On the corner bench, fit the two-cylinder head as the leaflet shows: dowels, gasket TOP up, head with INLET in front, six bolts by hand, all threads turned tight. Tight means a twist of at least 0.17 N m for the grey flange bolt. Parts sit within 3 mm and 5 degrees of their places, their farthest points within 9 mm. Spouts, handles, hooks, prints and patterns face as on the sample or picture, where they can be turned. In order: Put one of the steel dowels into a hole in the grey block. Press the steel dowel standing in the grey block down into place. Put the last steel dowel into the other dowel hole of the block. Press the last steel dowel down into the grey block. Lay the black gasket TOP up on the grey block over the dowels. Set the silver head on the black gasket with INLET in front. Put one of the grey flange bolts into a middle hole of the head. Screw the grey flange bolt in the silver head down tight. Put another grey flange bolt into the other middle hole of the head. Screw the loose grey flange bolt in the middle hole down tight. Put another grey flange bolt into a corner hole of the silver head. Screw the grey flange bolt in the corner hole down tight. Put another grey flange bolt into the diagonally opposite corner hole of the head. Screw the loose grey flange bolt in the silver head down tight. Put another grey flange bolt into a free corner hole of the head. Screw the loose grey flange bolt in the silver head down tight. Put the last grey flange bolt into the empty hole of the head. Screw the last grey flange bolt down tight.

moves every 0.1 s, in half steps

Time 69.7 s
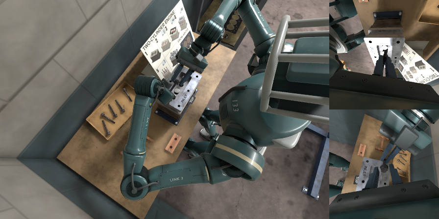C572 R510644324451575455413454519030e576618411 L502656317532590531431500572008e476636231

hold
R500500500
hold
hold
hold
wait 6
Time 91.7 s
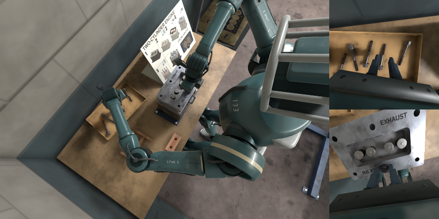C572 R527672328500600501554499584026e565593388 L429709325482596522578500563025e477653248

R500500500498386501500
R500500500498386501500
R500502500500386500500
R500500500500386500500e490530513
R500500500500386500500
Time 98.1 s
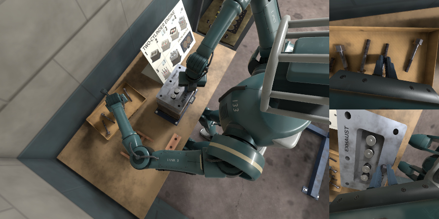C572 R527672328500600501600500497016e569582379 L429722325482596523579500561008e478659250

L500470500
L500438500
L506420498
L512418496
L519418496
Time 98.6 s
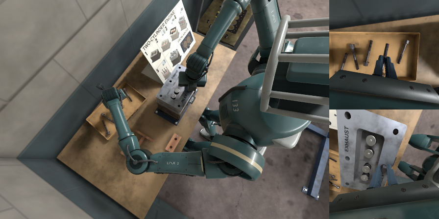C572 R527672328500600501600500497016e569582379 L431704325482595523579500562008e476653247

L525422494
L527430493
L524442495
L513468498
L504490499
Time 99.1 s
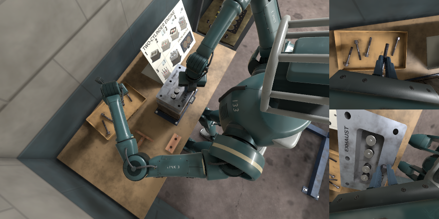C572 R527672328500600501600500497016e569582379 L436690324482595523579500562008e475646243

hold
hold
hold
R500500500500502500514 L512486499500494497500
R500496500 L525468497501486492500
R500472500498494501500 L541456495504476485500e499478488
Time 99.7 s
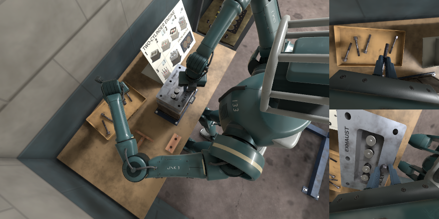C572 R527671328500600500600500497030e569582379 L440685323484596523574496567008e475645242

R499448498496480505500 L554454492507466480500
R496446501493452510500 L566452491507460475500
R493456500490424517500 L570454490506454471500
R490464503491414522500 L570458493506450468500
R492468503493414525500 L570460493504448465500
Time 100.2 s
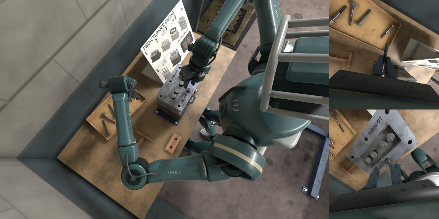C572 R525658328488599490583515553030e576586390 L458673322498596527535476590008e475641237

R491470502496414528500 L570460490501446464500
R491470502500414530500e521530542 L568462492499446466500
R491472502502414533500e522530536 L570462493497446465500
R490472500505416536500 L571462492494446465500
R491472502509418538500 L571464492493446463500
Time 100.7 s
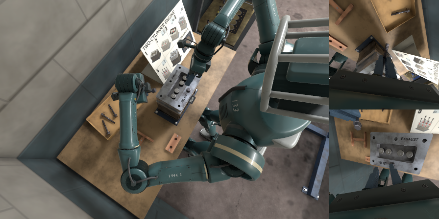C572 R522650329473593475511529595030e581595402 L478662320515595529477475594008e476639235

R491472502510420540500 L574464493491448464500
R490470503512420543500 L574464493491452467500
R490470503516422545500 L574468493490456470500
R488468501517424547500e515528521 L568472494491464474500
R486466501518426549500 L561478495492472479500
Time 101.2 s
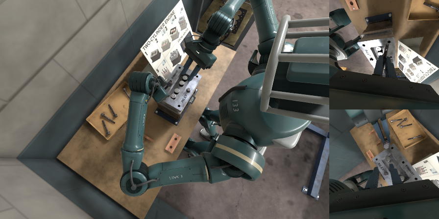C572 R519642329459583461435503576030e586605410 L497653318529591531437494577008e476636234

R484466502521432549500 L549490499494480485500
R480470500520440547500 L537500503494488489500
R476492491515458534500 L518502501
R475514483510476520500 L506500501499498498500
R485516486 L500500500
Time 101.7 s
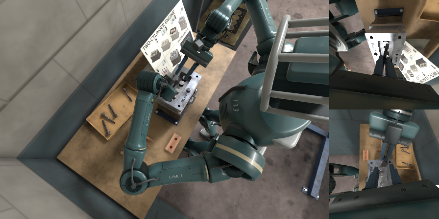C572 R514639327452574454414470542030e584611413 L504653319532590530430501572008e476635235

R494506495501498502500
R500500500
hold
hold
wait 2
R494510495511482512500
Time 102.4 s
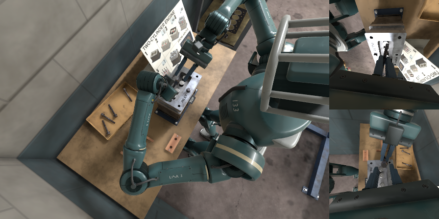C572 R513639327451574454414469540030e584612412 L504653319532590530430501572008e476635235

R487522490523468521500
R485526486517476517500
R487522485508488507500e484498492
Re491496494
R497502500501500502500
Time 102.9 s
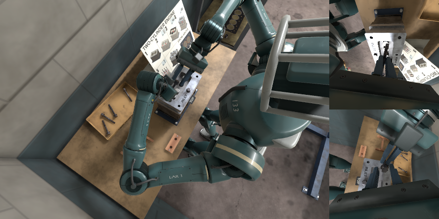C572 R510644324451574454413457522030e579613411 L504653319532590530430501572008e476635235

R498500501
hold
R500500500499500498470
hold
hold
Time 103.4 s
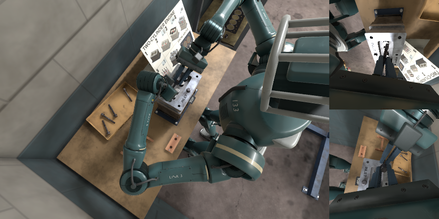C572 R510645324451574454413457523017e579613411 L504653319532590530430501572008e476635235

hold
hold
hold
L500500500500500500518
hold
hold
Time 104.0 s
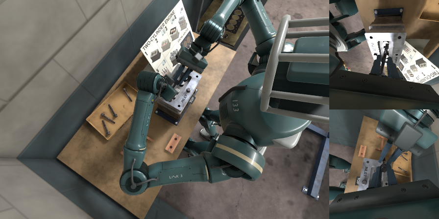C572 R510645324451574454413457523016e579613411 L504653319532590530430501572022e476635235

hold
L494484495
L484456485
L461454481502506503500
L434480484506516511500
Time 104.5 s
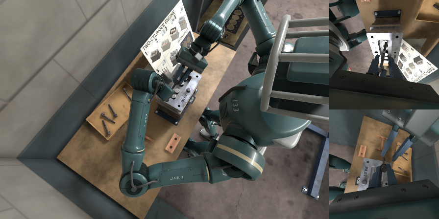C572 R510645324451574454413457523016e579613411 L500646316532590530432499573026e476632233

R501496504507492502500 L414516491509526518500
R504492512521478505500 L407546499511536524500
R501490519533464508500 L405564503511544529500
R497492522543450511500 L405570503511548534500
R494496522546442508500 L406572505510554537500
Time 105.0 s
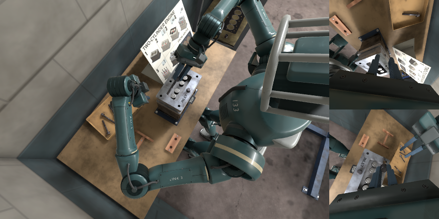C572 R510643327457580459413451496016e577612409 L477656315523593529459482589026e476638232

R494498522546438506500 L406572507509558538500
R493498520544434505500 L406574507507560540500
R493500520542432504500e471486474 L408574506505562541500
R493502520540432500500e471486474 L410576507503562540500
R493500520536430498500e468494474 L409576508500562540500
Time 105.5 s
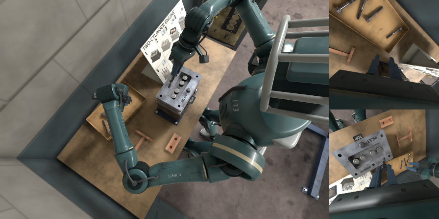C572 R508643334476594477444467424016e568609403 L449679315502596526528474592026e476645234

R493502520534428495500e467496472 L409576508497558537500
R493504520531428492500e469496471 L412578508495554534500
R491504519527428490500e469498471 L416576507495550531500
R490504520523432491500e470502473 L422576508495544526500
R490508520517442490500e476504478 L433570507495532521500
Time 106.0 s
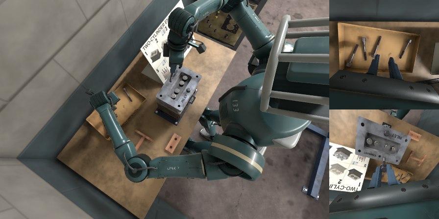C572 R506644339494600494505494400016e560608395 L425700316488596524574493567026e476651243

R493512515513456490500 L455560506496520515500
R496510508508472494500 L476540505498512511500
R498504501503488498500 L491516504
hold
R500500500
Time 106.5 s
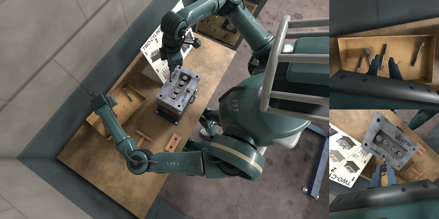C572 R505646341500600499528499404016e557609393 L419709317482596523581501558026e477654247

hold
hold
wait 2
R501508502
R503518500503500500500
R503522500
